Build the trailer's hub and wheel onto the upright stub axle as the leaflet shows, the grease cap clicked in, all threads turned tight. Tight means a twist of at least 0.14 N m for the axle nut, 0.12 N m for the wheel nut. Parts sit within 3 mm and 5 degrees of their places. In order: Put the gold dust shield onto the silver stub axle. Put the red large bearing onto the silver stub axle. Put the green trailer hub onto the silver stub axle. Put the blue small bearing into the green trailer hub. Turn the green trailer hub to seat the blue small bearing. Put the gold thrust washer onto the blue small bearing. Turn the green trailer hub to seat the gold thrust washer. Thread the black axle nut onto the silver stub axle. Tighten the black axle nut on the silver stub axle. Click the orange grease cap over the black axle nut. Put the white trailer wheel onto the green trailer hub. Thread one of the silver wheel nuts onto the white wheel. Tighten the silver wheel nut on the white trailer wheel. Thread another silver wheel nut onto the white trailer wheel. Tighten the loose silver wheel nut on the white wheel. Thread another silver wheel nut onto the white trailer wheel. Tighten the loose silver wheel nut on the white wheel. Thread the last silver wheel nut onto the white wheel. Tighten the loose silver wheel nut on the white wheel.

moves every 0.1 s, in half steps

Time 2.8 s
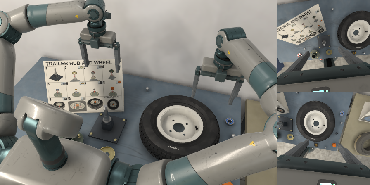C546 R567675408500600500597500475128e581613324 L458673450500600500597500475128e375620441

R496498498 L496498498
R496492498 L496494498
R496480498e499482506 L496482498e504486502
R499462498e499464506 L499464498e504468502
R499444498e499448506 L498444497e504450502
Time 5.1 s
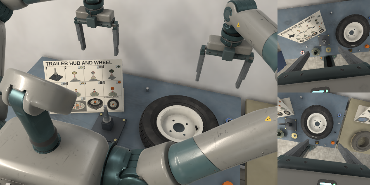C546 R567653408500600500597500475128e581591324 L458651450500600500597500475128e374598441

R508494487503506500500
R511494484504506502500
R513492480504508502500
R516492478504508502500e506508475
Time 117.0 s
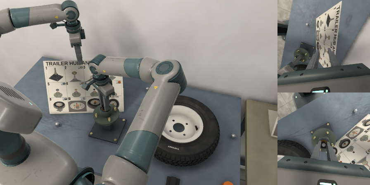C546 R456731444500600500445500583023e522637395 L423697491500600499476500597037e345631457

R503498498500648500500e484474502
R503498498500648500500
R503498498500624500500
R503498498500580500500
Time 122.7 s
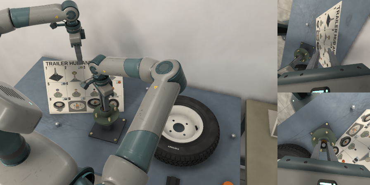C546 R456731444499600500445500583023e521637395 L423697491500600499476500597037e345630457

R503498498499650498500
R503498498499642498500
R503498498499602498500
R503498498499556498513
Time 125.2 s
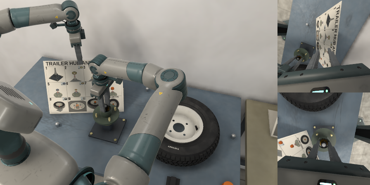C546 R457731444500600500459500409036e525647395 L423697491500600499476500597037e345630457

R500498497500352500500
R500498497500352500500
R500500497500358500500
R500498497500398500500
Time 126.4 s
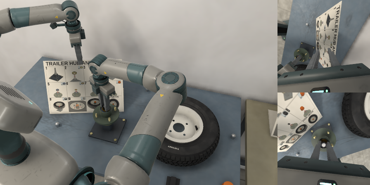C546 R457731444500600499569499427023e525649396 L423697491500600499476500597037e345630457

hold
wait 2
R502498496501546502500
R502498496500592500500e496488501
R502498496500628500500
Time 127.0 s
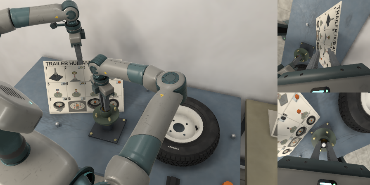C546 R457731444500600500553500415023e525649395 L423697491500600499476500597037e345630457

R500498497502642499500
R500498497502646499500
R500498497500648500500
R500498497500648500500
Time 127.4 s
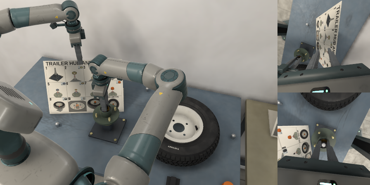C546 R457731444500600500486500401023e525646395 L423697491500600499476500597037e345630457

R500498497500648500500
R500498497500646500500
R502498499500646500500
R502498499499646498500e490484503
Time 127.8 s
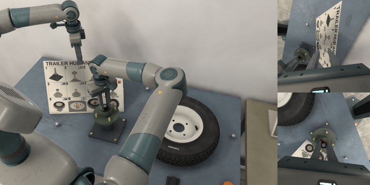C546 R457731444500600500412500452023e524644395 L423697491500600499476500597037e345630457

R502498499499648498500
R502498499499648498500
R502498499500648500500
R502498499500648500500e488478501
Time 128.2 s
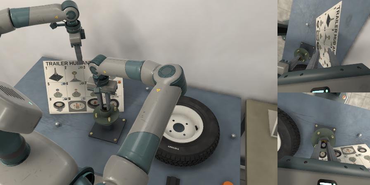C546 R457731444500600500405500533023e523641395 L423697491500600499476500597037e345630457

R503498498500648500500
R503498498500648500500
R503498498499648498500
R503500498499648498500
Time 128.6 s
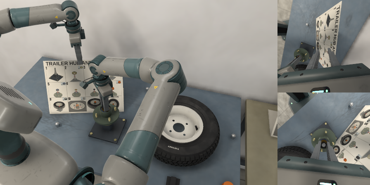C546 R456731444500600500451500587023e521637395 L423697491500600499476500597037e345630457

R503498498499640498500
R503498498500602500500
R500498497500560500500
hold
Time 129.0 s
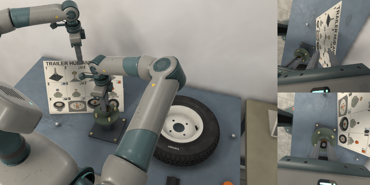C546 R457731444500600500521500598026e520633395 L424697491500600499476500597037e345630458

hold
hold
hold
R500498497500502500512
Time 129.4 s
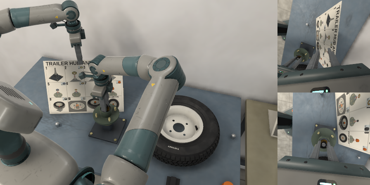C546 R457731444500600500524500597026e520633395 L424697491500600499476500597037e345630457

hold
hold
hold
R502488496
R502468496
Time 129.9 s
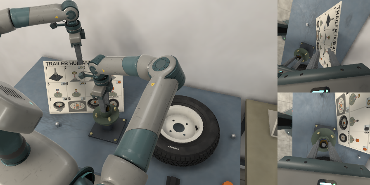C546 R457731444500600500525500597038e520633395 L423697491500600499476500597037e345630457

R514452489
R539448476
R568456457500500500504
R598466441
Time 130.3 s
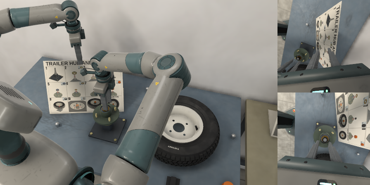C546 R461724441500600500525500597042e525628391 L423697491500600499476501597037e345630457

R616478431
R625488424e607482420
R627496423498500501504e605488414
R627502423
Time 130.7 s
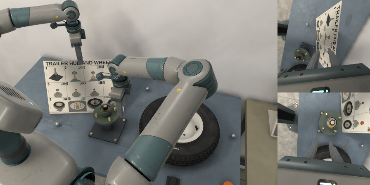C546 R481721430500600501525500597046e542624378 L424697491500600499476500597037e345630458

R627504423
R627508423
R627510423499500498505
R627514423
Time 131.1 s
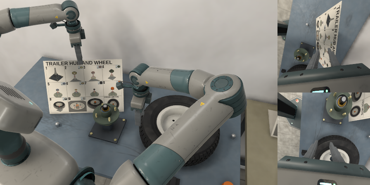C546 R502723418499600500525500597051e558625362 L423697491500600499476501597037e345630457

R627516423
R627518423e572522386
R627520423500500500504e564524385
R625520424e559526381
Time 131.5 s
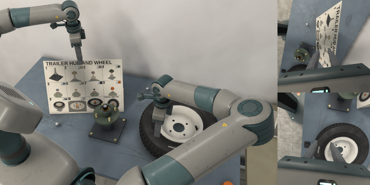C546 R522726406500600500525500597055e571628342 L424697491500600499476500597037e345630457

R625522424e551530382
R625524424
R624528425499500498505
R624530425e535560386
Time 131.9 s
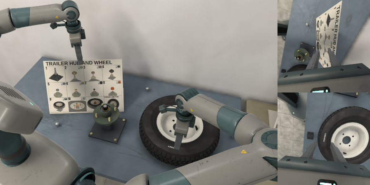C546 R540729395499600500525500597060e579634322 L424697491500600499476500597037e345630457

R624532425
R624534425
R622534426500500497504
R622538426
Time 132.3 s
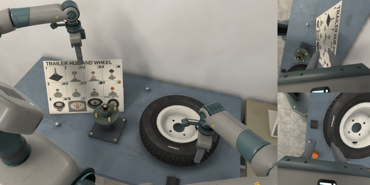C546 R563735382499600500525500597064e583643303 L424697491500600499476500597037e345631457

R620540427
R619546429
R616552431500500500505
R612558433
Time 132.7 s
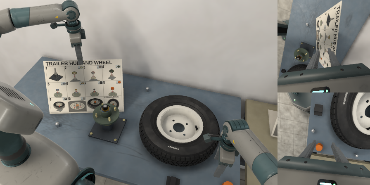C546 R580742372499600500525500597069e584650289 L424696491500600500476500597037e345631458

R597566440
R574568455
R546570471
R522566486
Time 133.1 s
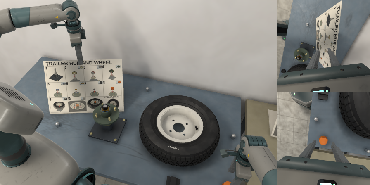C546 R597754362499600500525500597069e583655284 L424696491500600500476500597037e345631458

R508552494
R500530497
R499512498
hold
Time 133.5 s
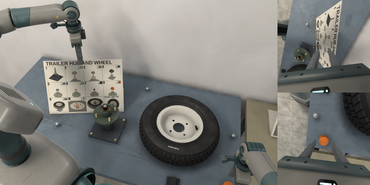C546 R598761362499600500525500597069e584657286 L424697491499600500476500597037e345631458

hold
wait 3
R494496499
R493496500
hold
